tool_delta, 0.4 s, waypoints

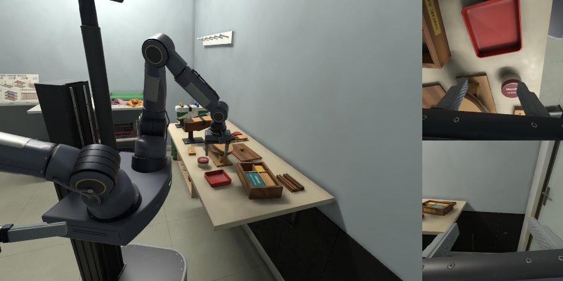R -221 267 201, 95 7 30, 31 -16 -94, 110. L 43 422 871, 0 96 28, -100 2 -8, 78. Base. Camera 1358, 2 38 92, 100 -5 0

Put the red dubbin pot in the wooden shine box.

R500499500 L461552517499472502500 B500500500
